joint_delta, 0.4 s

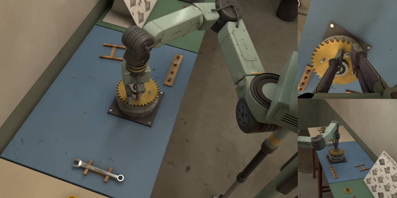R joints 55 103 -75 121 -71 95 -61, 616 54 105, 0 0 -100, 77 64 0, 18. Torso joints 618. Base. Camera 337 621 903, 23 -57 -79, -89 -46 8

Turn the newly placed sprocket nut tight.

R496476512502487524311499 B500500500
